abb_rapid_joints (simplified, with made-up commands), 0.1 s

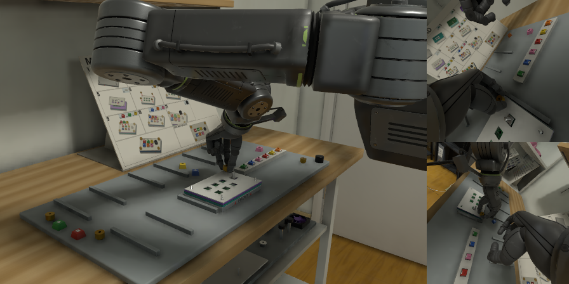R joints 112 57 -118 120 105 -39 -15, 442 -128 139, 0 0 -100, 34 94 0, 11, tips 15 23 90, 14 56 91, 6 36 62, -8 34 55, -18 33 50. L joints 92 26 -113 123 39 -65 89, 430 -5 49, 0 0 -100, -90 43 0, 9, tips 12 -27 105, 20 -47 106, 5 -50 105, -9 -36 48, -18 -35 44. Torso joints 669. Base. Camera -41 673 361, 58 -76 -30, -79 -61 3
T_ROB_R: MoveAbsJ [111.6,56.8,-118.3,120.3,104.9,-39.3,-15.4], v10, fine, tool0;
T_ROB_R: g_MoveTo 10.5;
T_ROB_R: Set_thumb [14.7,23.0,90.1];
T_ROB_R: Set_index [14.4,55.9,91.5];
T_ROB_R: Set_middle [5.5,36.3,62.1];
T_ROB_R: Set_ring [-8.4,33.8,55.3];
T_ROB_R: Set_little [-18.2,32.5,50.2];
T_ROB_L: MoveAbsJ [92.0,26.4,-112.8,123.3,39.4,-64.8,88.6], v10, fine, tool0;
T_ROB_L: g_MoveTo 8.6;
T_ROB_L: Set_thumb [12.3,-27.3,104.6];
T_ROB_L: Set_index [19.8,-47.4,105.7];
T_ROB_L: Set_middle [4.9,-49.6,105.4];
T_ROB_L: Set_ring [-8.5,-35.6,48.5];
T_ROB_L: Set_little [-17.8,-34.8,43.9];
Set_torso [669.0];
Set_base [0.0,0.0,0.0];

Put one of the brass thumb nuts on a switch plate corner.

T_ROB_R: Set_thumb [14.7,23.1,90.0];
T_ROB_R: Set_index [14.0,56.6,91.4];
T_ROB_R: Set_middle [5.5,36.4,61.8];
T_ROB_R: Set_little [-17.9,32.7,49.9];
T_ROB_L: MoveAbsJ [91.9,26.5,-112.8,123.3,39.4,-64.7,88.6], v10, fine, tool0;
T_ROB_L: g_MoveTo 16.6;
T_ROB_L: Set_thumb [13.3,-22.3,104.6];
T_ROB_L: Set_index [22.8,-50.6,105.8];
T_ROB_L: Set_middle [1.9,-53.6,105.4];
T_ROB_L: Set_ring [-8.5,-35.7,50.3];
T_ROB_L: Set_little [-17.8,-33.8,45.9];
Set_base [0.1,0.1,0.0];
